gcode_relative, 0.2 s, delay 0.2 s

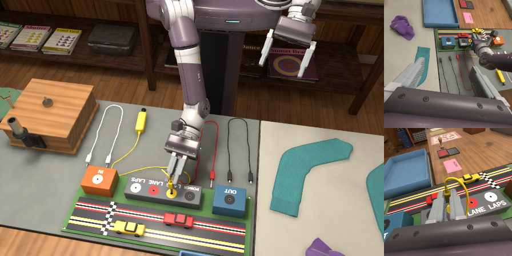R 603 -42 108, 91 -17 -37, -18 -98 1, 13. L 348 215 331, 70 -23 -67, -29 -96 3, 94. Base. Camera 1037 83 891, -62 -10 -78, -15 99 0

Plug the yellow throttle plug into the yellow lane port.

T1 G91 G1 X-0.9 Y-0.5 Z-2.5 A0.0 B-0.5 C0.0 S0.0
